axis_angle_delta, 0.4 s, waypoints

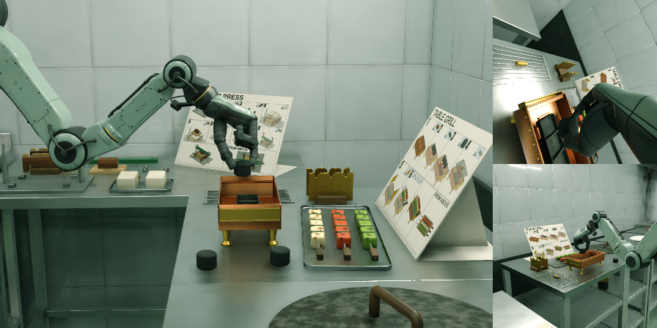R 723 -131 156, 17 -35 -92, 91 41 2, 20, tips 20 29 148, 22 83 150, 8 54 76, -14 52 68. Base. Camera 652 -1757 529, 5 97 -23, 100 -5 -1

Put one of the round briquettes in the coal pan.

position: 1.1 0.3 -1.5; rotation: -0.12 -0.11 -0.99 3.0; gripper: 0.5; thumb: 0.4 2.7 -0.8; index: 0.2 -2.7 -0.8; middle: 0.0 -0.1 0.1; ring: 0.0 0.0 0.0
base: 0.0 0.0 0.0
